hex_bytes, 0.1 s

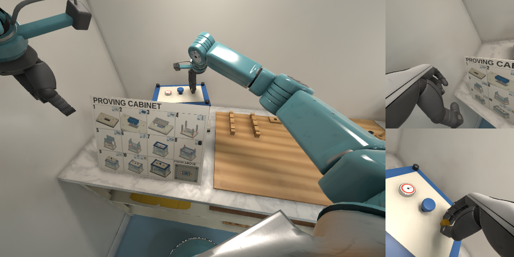R 3 311 567, 0 100 0, -11 0 99, 12, tips 15 33 124, 24 61 125, 6 60 125. L -269 162 216, 1 100 0, 84 0 -54, 30, tips 16 -16 107, 16 -78 107, 6 -44 74. Base. Head -22 46. Camera 506, 0 72 70, 100 0 0

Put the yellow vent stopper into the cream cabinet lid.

7FE8007F5800800800FF9800800800800800800800800800800800800800800800AFF800800800800800800800800800800800800800800
